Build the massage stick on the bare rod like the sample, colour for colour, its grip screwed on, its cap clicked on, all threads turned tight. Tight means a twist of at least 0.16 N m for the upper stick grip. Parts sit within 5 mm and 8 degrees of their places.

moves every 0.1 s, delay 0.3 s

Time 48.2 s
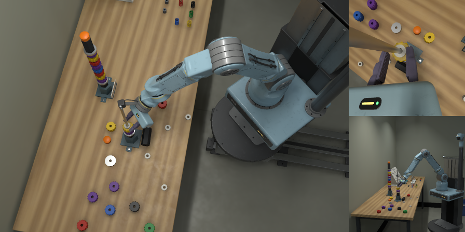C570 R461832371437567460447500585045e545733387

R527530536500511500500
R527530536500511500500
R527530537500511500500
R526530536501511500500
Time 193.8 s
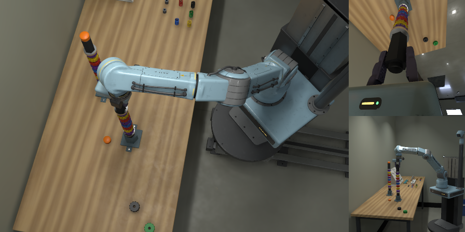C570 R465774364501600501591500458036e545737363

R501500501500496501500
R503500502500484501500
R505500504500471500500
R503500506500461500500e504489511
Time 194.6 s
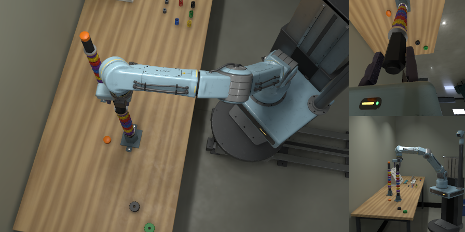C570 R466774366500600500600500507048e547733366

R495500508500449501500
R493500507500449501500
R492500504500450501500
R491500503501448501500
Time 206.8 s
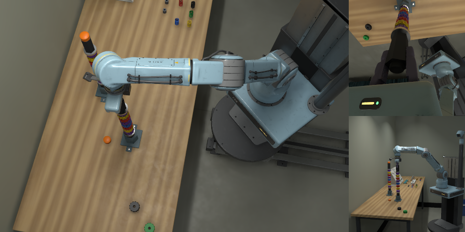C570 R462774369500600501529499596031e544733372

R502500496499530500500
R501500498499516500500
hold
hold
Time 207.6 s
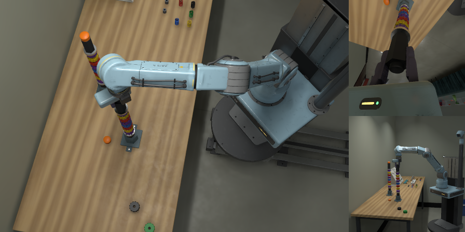C570 R464774368500600501586500550031e546732369

R501500497499514500500
R500500498499511500500
R500500499498507500500
hold
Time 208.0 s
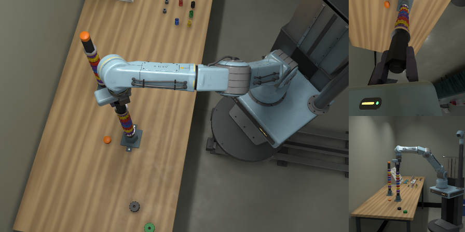C570 R465774367500600501594500533031e546733368

hold
R500500498499504500500
R500500498499507500500
R501500498498509500500
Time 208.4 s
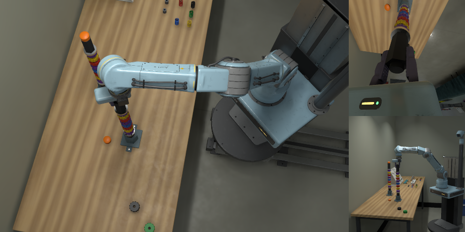C570 R465774367500600501597500526031e546733368

R501500498498509500500
hold
hold
R500500499499502500519
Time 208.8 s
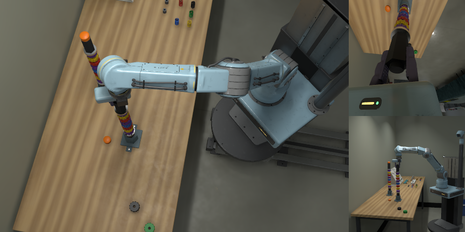C570 R465774366500600501599500516031e546733367

hold
hold
hold
hold
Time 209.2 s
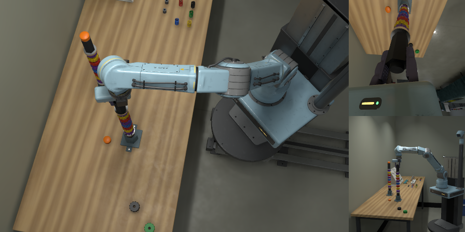C570 R465774366500600501599500515036e546733367

R504494501
R507486501
R505471501
R500461501499498500492
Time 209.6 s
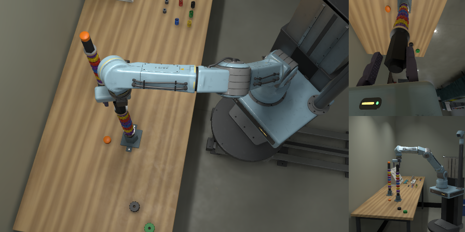C570 R465774366500600500599500514051e547732368

R489464508497489500500
R479477515495480501500
R471496519493474501500
R469509519493472502500
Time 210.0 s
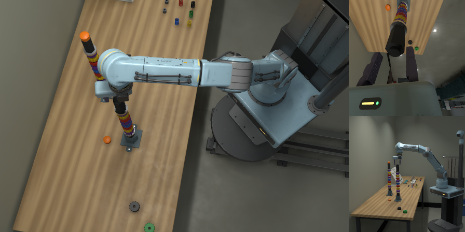C570 R466761367500600499599500517047e544731375

R470521517493472503500
R473528512493472504500
R476533508492472505500
R478536505492472505500
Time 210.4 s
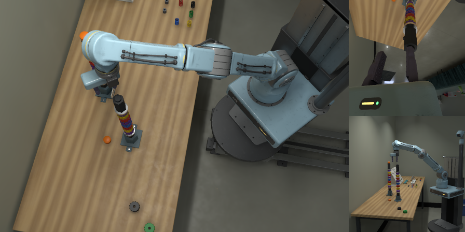C570 R454760374500599490585505552043e529739387

R482537503493473506500
R485538501493473507500
R487538498493473508500
R488540498493473509500
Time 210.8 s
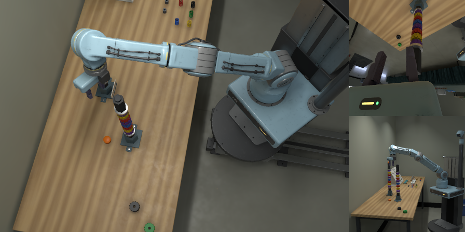C570 R444775377501598478556518581043e522747390

R490540496494473509500
R491540495494473510500
R492540494493474511500
R493540494493474511500
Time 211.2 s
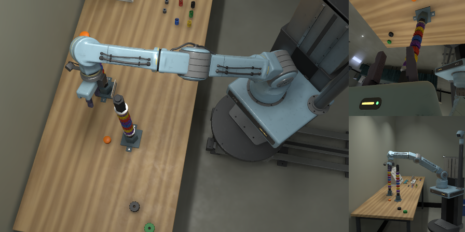C570 R439792377501595468517531593042e519752388

R494540493493474512500
R494541493493474513500
R495540492493475513500e491522495
R496540492493475514500
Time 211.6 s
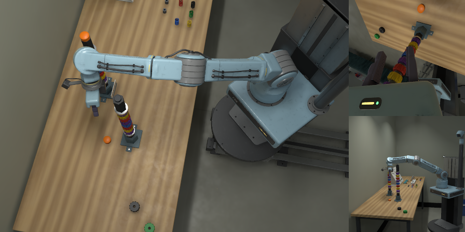C570 R435809374501591458475540588043e516759386

R496540492493475515500
R496539492493476515500
R496540492493477516500
R497540491493477516500
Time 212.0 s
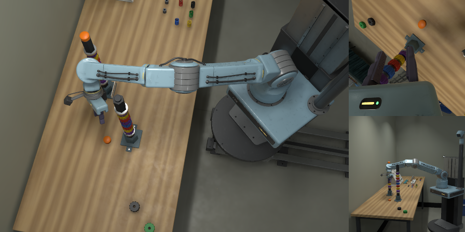C570 R434827370501586449437540566043e512768385

R497540491493477517500
R496540492493478518500
R497539493493479518500
R497536494494480517500
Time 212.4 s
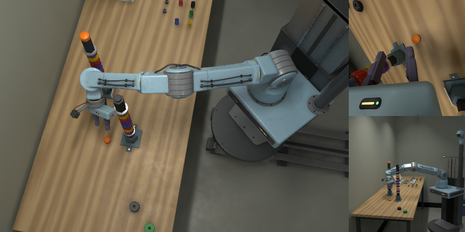C570 R432845367502580440411528535043e508780386

R497528496495485514500
R497518498496491509500
R498508499498495505500
R499503500
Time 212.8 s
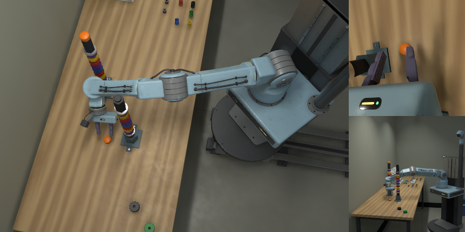C570 R431861364502573432400506504042e505793389

hold
hold
R502503496
R503507493
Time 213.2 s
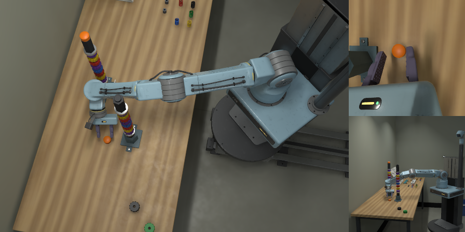C570 R430864363502572430400500497043e504796390

R502512492
R502515494
R501515496
R500512499
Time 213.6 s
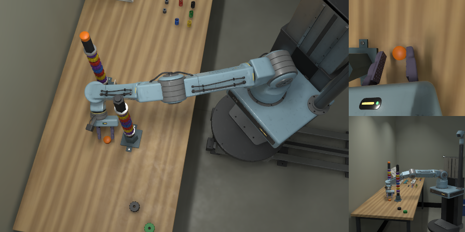C570 R431867361502572430400500497042e504797388

R500507501
hold
hold
R500500499500500500478
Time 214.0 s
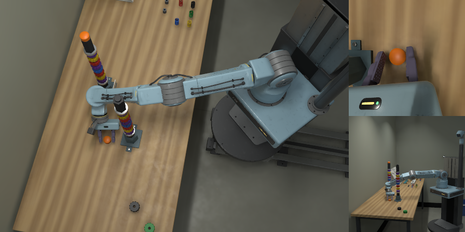C570 R431872360502572430400500497043e504801388

hold
R500500500
hold
hold
hold
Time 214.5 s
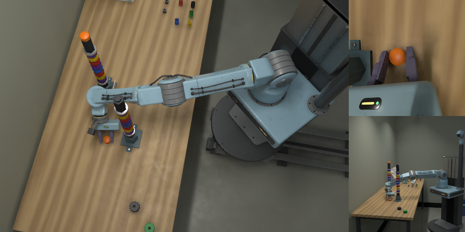C570 R431872360502572430400500497032e504801388

R500499500
R500494500500501500500
R500489501500504500500
R499490504500510499500
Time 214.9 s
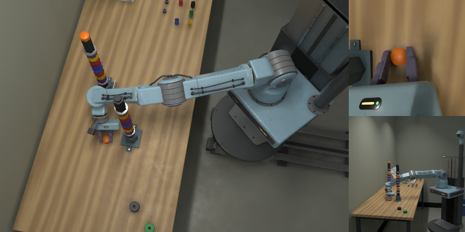C570 R431872360502572430400500497031e504801388

R498493509501515499500
R499494514501518500500
R499491517500518500500
R500489520500518500500
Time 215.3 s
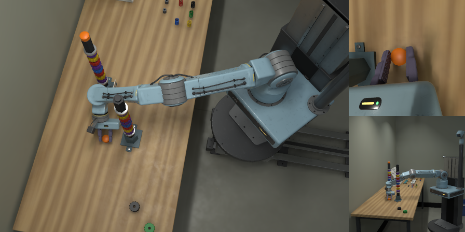C570 R431869361495572430400501508031e506794385

R501485522500519500500
R504480525500518500500e510472491
R506475527500517500500
R508469527500516499500
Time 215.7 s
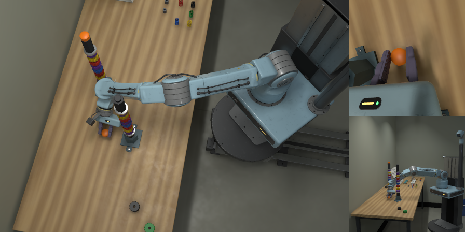C570 R430865369476572435406500534031e509782381

R511463526500514499500
R514458524501510500500
R515454521500507500500
R516451516
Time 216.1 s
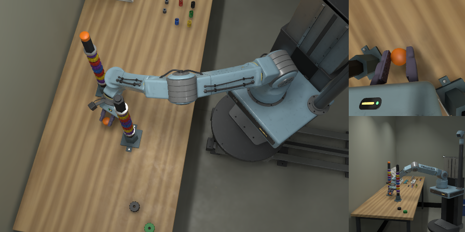C570 R433852381461572443418501557031e514767379

R516451511e521464502
R517449508501498500500e522466502
R517450505501496500500e523467504
R517449502500495500500e524468506
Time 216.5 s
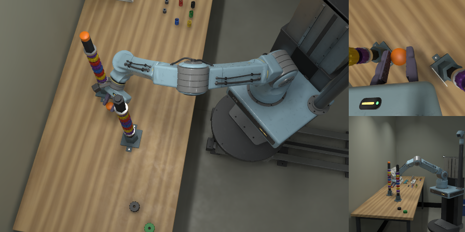C570 R440832389455572446423500564031e523750380

R516449498500495500500e524470506
R516449496500494500500e525472506
R515449493500494500500
R514449490500495500500
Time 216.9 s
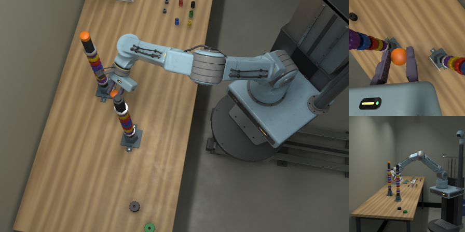C570 R447810391458572444420500560031e534736382

R514449487499495500500
R513450483499496500500
R511451481
R509454477500501500500
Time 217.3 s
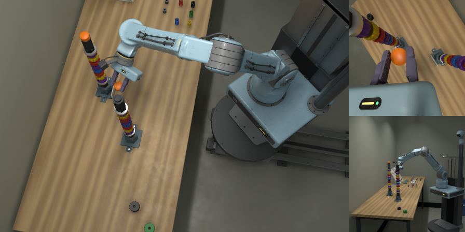C570 R454788388463572441415500553031e545725385

R506458477500504500500e522489493
R503469480500505500500
R501481485500505500500
R499491493
